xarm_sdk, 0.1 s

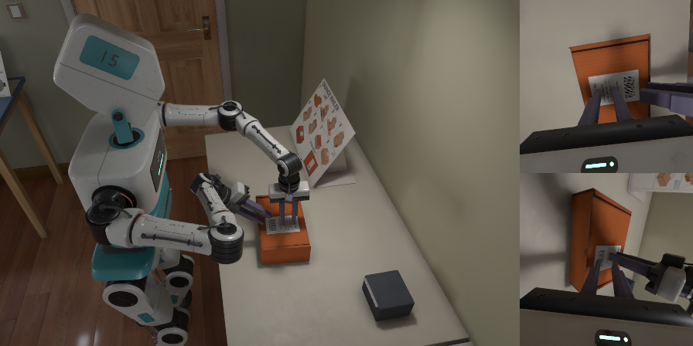R 459 -23 128, 74 3 -67, 67 3 74, 26. L 542 -14 95, 1 0 -100, -100 -3 -1, 27. Base. Camera 424 -929 1156, 2 74 -67, 100 -4 -2
right.set_servo_cartesian([458.7, -23.4, 128.4, 131.9, 0.1, 92.2])
right.set_gripper_position(174)
left.set_servo_cartesian([542.0, -14.0, 95.1, -179.5, -0.1, -88.0])
left.set_gripper_position(181)
base.move(0.0, 0.0, 0.0)

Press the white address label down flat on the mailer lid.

right.set_servo_cartesian([439.6, -34.7, 158.4, 131.9, 0.2, 92.0])
left.set_servo_cartesian([541.1, -13.9, 100.1, -180.1, -0.1, -88.1])
left.set_gripper_position(182)
base.move(0.1, 0.1, 0.0)
